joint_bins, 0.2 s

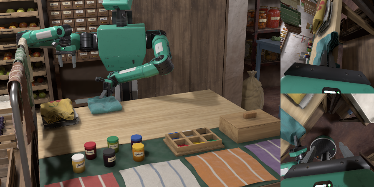R joints 113 73 -91 131 -71 101 -100, 395 -323 999, -1 -1 -100, -34 -94 1, 80. L joints 80 3 -117 118 -3 -94 33, 484 -123 811, 89 -33 -31, -36 -10 -93, 3. Torso joints 520. Base. Camera 2347 123 1462, -95 -1 -32, 1 100 -4

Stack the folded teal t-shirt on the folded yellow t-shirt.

128 128 128 128 128 128 128 186 132 138 145 135 151 143 125 0 128 128 128 128
